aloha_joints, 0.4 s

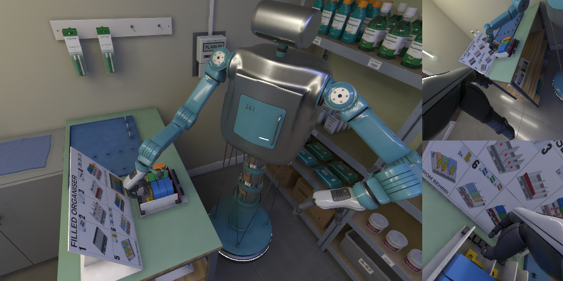R joints 32 16 -20 76 3 -80 46, 547 -274 71, -13 8 -99, 85 -50 -16, 14, tips 15 25 124, 15 65 126, 7 44 74. L joints 29 63 -9 109 95 -86 -37, 400 329 303, 0 0 -100, -42 91 0, 96, tips 15 12 123, 21 -106 124, 4 -106 125. Torso joints 449. Base. Camera 886 265 857, -66 -41 -63, -57 82 6
[0.509, 1.097, -0.164, 1.899, 1.664, -1.506, -0.645, 1.00, 0.015, 0.012, 0.123, 0.021, -0.106, 0.124, 0.004, -0.106, 0.125, 0.560, 0.271, -0.348, 1.324, 0.059, -1.394, 0.798, 0.14, 0.015, 0.025, 0.124, 0.015, 0.065, 0.126, 0.007, 0.044, 0.074, 0.449, 0.000, 0.000, 0.000]

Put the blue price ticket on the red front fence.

[0.505, 1.097, -0.163, 1.898, 1.664, -1.504, -0.648, 1.00, 0.015, 0.012, 0.123, 0.021, -0.106, 0.124, 0.004, -0.106, 0.125, 0.348, 0.496, -0.205, 1.660, 0.188, -1.466, 0.751, 0.08, 0.015, 0.029, 0.124, 0.015, 0.061, 0.126, 0.006, 0.044, 0.074, 0.450, 0.000, 0.000, 0.000]
